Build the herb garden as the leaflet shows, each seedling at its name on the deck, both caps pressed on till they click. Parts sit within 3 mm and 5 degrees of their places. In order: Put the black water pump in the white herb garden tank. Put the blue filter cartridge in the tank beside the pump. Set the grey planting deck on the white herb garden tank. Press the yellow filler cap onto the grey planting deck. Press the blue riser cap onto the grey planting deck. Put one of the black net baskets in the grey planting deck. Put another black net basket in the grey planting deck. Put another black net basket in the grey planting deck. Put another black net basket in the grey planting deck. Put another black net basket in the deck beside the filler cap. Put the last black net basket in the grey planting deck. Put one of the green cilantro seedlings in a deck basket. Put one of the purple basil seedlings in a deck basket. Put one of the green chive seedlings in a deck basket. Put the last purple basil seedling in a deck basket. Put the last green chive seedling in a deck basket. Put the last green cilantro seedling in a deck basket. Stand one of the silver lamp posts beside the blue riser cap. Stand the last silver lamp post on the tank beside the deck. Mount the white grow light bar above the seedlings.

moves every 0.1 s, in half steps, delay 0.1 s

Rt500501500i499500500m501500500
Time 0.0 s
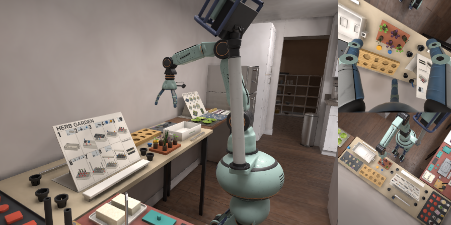C511 R497546591501600500444500417142t500418647i571541647m429541647e568465545

Rt500512500i490494500m510494500
hold
Rt500510499i491495499m509495499
Rt500507499i491495499m509495499
Rt500506500i490495500m510495500
Rt500505500i490494500m510494500
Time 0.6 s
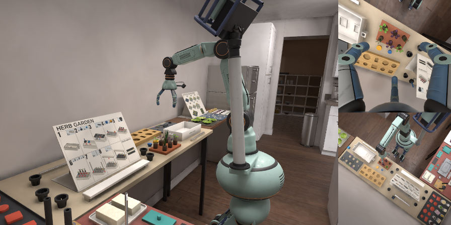C511 R497546591501600500443500417118t500433646i558533647m442533647e568465545

Rt500506500i489494500m511494500
Rt500507500i490494500m510494500
Rt500508500i490494500m510494500
Rt500509500i490494500m510494500
Rt500509500i490494500m510494500
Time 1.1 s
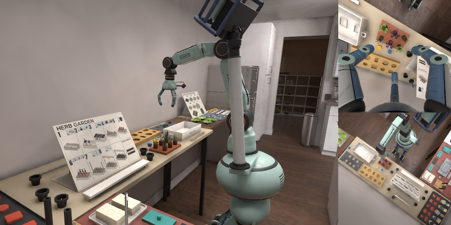C511 R497546591501600500443500417087t500443647i542524647m458524647e568465545

Rt500509500i490494500m510494500
Rt500511500i490494500m510494500
Rt500512500i490494500m511494500
Rt500512500i496497500m504497500
Rt500512500i495497500m505497500
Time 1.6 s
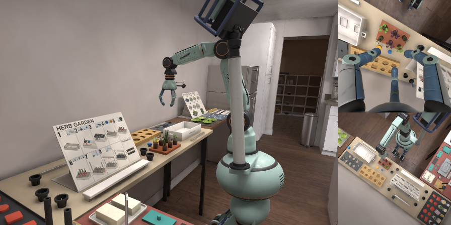C511 R497546591501600500443500417053t500459647i527516647m473516647e568465545

Rt500512500
Rt500503499i493496498m507496498
Rt500511496i482490492m518490492
Rt500504499i496498498m504498498
Rt500509498i493496497m507496497
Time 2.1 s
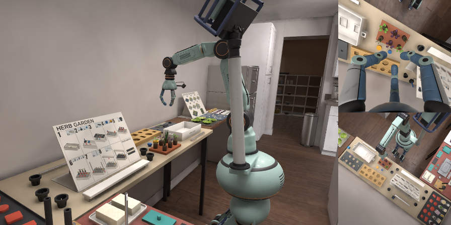C511 R497546591501600500443500417028t500474645i517510644m483509644e568465545

Rt500497502i509505504m491505504
Rm492505504
hold
hold
B504502501
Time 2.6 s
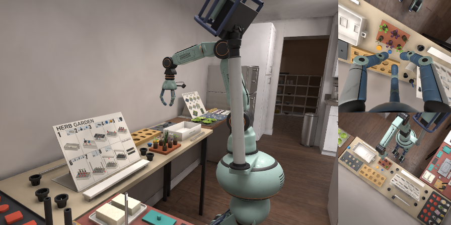C511 R497546591501600500443500417032t500475646i520511646m480512646e568465545

B513507502
B525515504
B536521507
B546527509
B551530509
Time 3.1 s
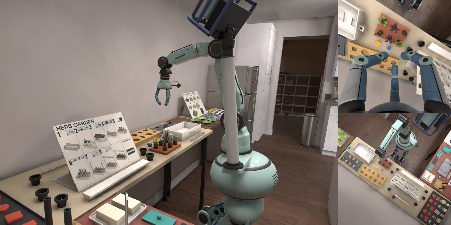C511 R486546591500600500445500417034t500475646i521512646m479512647e557465546

B552530509
B550529509
B544526508
B536521507
B524514505
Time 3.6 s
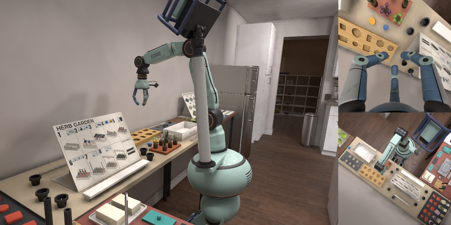C511 R452546590501600500447501415034t500475646i521512646m479512647e525465547

B512507503
hold
hold
hold
hold
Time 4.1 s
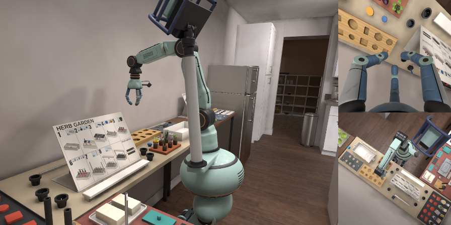C511 R444546589501600500448500414034t500475646i521512646m479512647e517465547

hold
hold
hold
R478492496500506500500
R455488490500514500500
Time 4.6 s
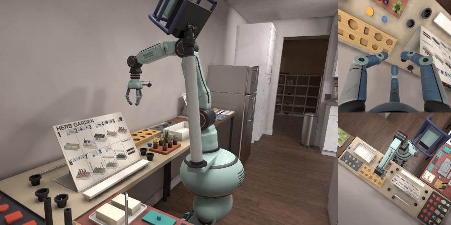C511 R444546589501600500448500414034t500475646i521512646m479512647e518465547

R427506482500520500500
R410528475500524500500
R402544466500524500500
R401552458500526502500
R403554452500526502500
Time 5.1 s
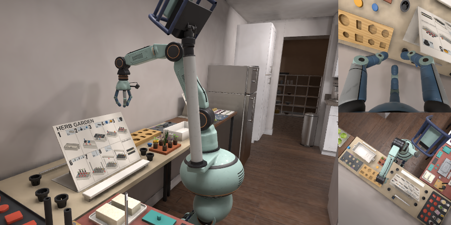C511 R424550583502600500433501425034t500475646i521512646m479513647e502471551

R406554451500526502500
R404556446498526502500
R406556447498526502500
R408558447500526502500
R410558447500528504500
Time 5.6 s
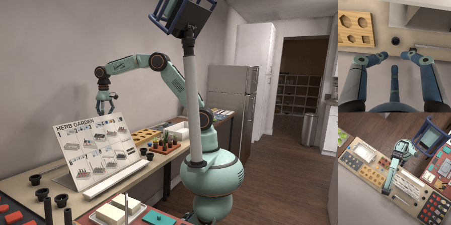C511 R398565570502600500417501444034t500475646i521512646m479513647e480486550

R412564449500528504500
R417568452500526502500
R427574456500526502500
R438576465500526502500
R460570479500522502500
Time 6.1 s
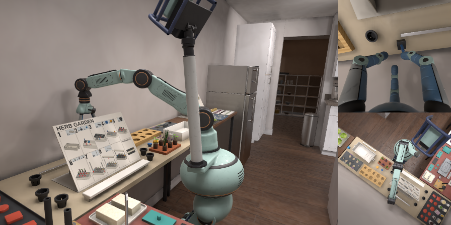C511 R375583556501600500406501467034t500475646i521512646m479513647e460509546

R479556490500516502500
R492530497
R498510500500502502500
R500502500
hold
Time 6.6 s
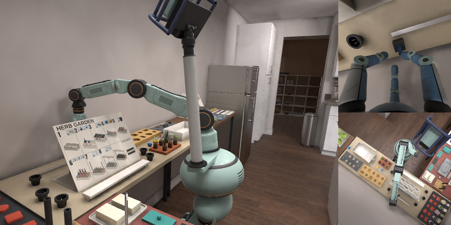C511 R370594553500600500402500479034t500475646i521512646m479513647e455519544

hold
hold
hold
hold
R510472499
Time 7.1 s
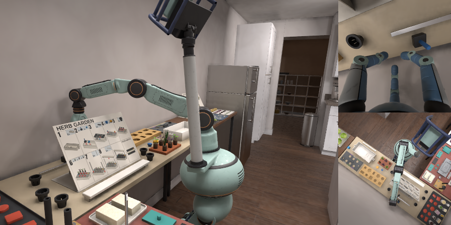C511 R370594553500600500402500479034t500475646i521512646m479513647e455519544

R520440498
R535414495
R547398494
R553388492
R555388492
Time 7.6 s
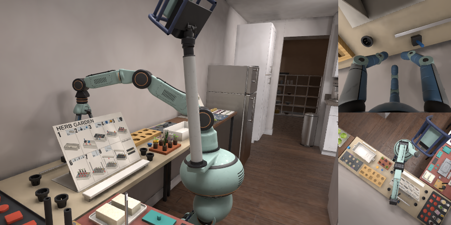C511 R377577552499600500402499479034t500475646i521512646m479513647e463504544

R555384494
R555392494
R551414494
R542440495
R522470498
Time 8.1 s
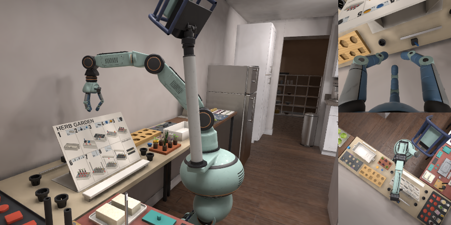C511 R391548550499600500402499479034t500475646i521512646m479513647e478486542

R508490499
hold
hold
hold
B500504500
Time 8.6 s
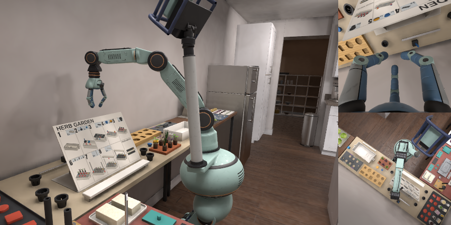C511 R394544550500600500402500479034t500475646i521512646m479513647e481483542

B500512500
B500520500
B501526500
B501529501
B501530501
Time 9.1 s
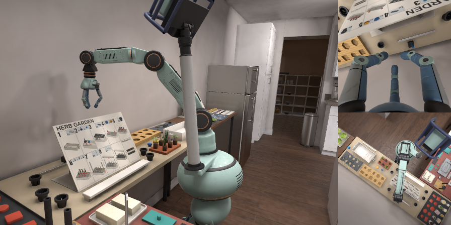C511 R390544542500600500402500479034t500475646i521512646m479513647e477483536

B501527500
B501521500
B500514500
hold
hold
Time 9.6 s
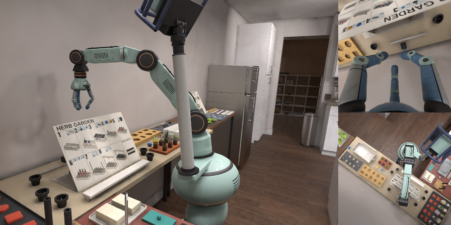C511 R383545531500600500402500479034t500475646i521512646m479513647e470483525

hold
hold
hold
hold
R500500500
